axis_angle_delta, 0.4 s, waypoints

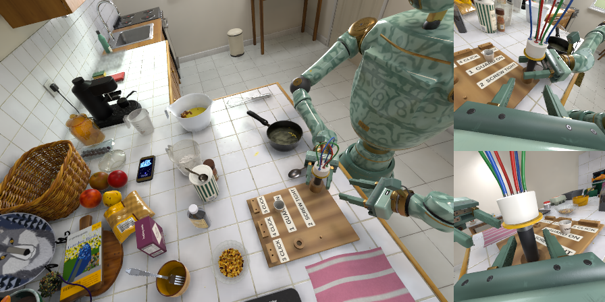R 508 198 75, 63 78 -2, 78 -63 0, 55. L 452 269 108, 42 -77 -49, -88 -47 0, 58. Base. Camera 827 502 736, -8 -66 -75, -94 29 -16

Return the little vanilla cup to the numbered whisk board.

right position: -2.0 -2.7 0.2; rotation: -0.95 0.15 -0.28 0.1
left position: 0.0 0.0 0.0
base: 0.0 0.0 0.0
